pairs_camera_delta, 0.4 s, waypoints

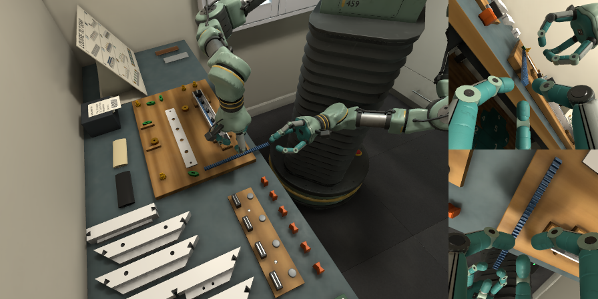R 31 -15 706, 9 64 77, -37 -69 62, 23, tips 0 -20 133, 17 10 132, -17 9 132. L 170 -28 769, -91 36 -20, -8 -64 -76, 28, tips 0 21 146, 19 -11 147, -19 -11 146. Base. Camera 1368, -8 -64 -77

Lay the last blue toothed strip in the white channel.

R: position x=+0 y=+0 z=+0 rotation rx=+0.0 ry=-0.1 rz=+0.0 grip=+1 thumb thumb_x=+0 thumb_y=+0 thumb_z=+0 index index_x=+0 index_y=+0 index_z=+0 middle middle_x=+0 middle_y=+0 middle_z=+0 | L: position x=-5 y=+2 z=-1 grip=-1 thumb thumb_x=+0 thumb_y=+0 thumb_z=+0 index index_x=+0 index_y=+0 index_z=+0 middle middle_x=+1 middle_y=+1 middle_z=+0 | base forward=+0 left=+0 turn_left=+0.0
